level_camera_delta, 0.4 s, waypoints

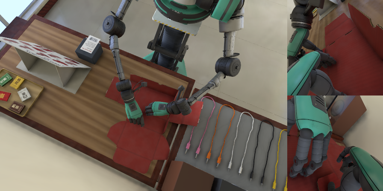R 6 951 194, 14 94 -32, 37 -35 -86, 36, tips 15 12 110, 15 81 112, 6 44 75, -10 40 66, -21 39 60. L 107 958 254, -1 100 -1, 98 1 -20, 84, tips 15 3 125, 21 -94 126, 4 -97 125, -12 -98 121, -27 -97 106. Base. Camera 975, 3 94 34, 100 -3 0

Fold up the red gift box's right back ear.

R468427528516503507512t500492515i500509513m500500500r500500499l500500500 L501516501501500499497t500496501i500499500m500500501l500500500 B500500500
